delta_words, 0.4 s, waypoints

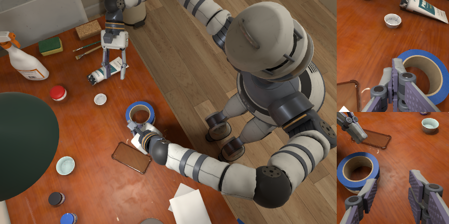R -203 721 444, -9 67 -73, -99 0 12, 44. L -138 784 262, -51 66 55, 64 -14 76, 0. Camera 887, -1 93 38, 100 1 0

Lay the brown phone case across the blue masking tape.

R right 0 L left 6 down 31 near 59 tipaway 1 ccw 8 tipleft 1 open 37
